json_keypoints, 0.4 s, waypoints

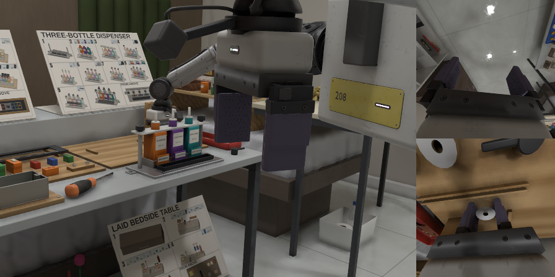R 262 -771 22, 0 0 -100, 89 45 1, 33. L 506 347 294, 0 0 -100, 0 -100 0, 94. Base. Camera 719 740 400, -37 -90 -23, -93 38 4
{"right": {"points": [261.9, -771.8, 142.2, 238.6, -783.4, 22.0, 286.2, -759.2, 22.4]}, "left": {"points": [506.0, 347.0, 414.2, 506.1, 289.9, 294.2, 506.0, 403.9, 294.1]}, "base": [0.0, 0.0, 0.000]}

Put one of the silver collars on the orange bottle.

{"right": {"points": [262.6, -771.4, 147.1, 253.4, -775.9, 27.2, 271.2, -766.8, 27.1]}, "left": {"points": [506.1, 347.0, 414.2, 506.1, 290.0, 294.2, 506.1, 404.0, 294.2]}, "base": [-0.1, 0.2, 0.000]}
